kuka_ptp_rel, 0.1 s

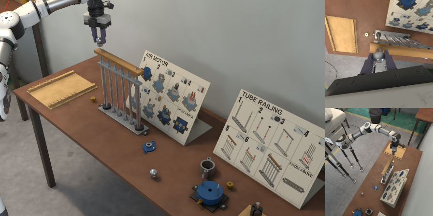R joints -51 113 88 68 69 100 -38, 820 152 372, 0 0 -100, 33 -94 0, 31. Torso joints 667. Base. Camera -102 -1143 1117, 58 57 -58, 70 -72 0

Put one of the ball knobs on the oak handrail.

PTP_REL {A1 -0.22, A2 -0.34, A3 0.19, A4 0.61, A5 0.19, A6 -0.49, A7 -0.25}
GRIP(18.4)
